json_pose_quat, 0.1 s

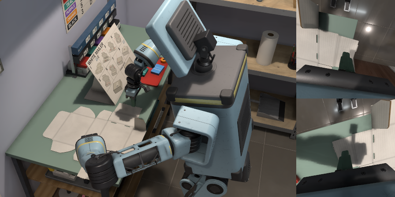R 431 -191 56, -1 10 -99, -2 99 10, 0. L 423 265 58, 0 -10 -100, -2 99 -10, 0. Base. Camera -147 1141 1447, 26 -69 -68, -94 -35 1
{"right": {"position": [0.431, -0.191, 0.056], "rotation": [0.006, 0.011, -0.999, -0.052], "gripper": 0.000}, "left": {"position": [0.423, 0.265, 0.058], "rotation": [0.001, -0.009, 0.999, -0.050], "gripper": 0.000}, "base": [0.000, 0.000, 0.000]}

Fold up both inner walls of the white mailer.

{"right": {"position": [0.454, -0.226, 0.044], "rotation": [0.005, 0.011, -1.000, -0.013]}, "left": {"position": [0.445, 0.300, 0.046], "rotation": [0.002, -0.009, 1.000, -0.009]}}
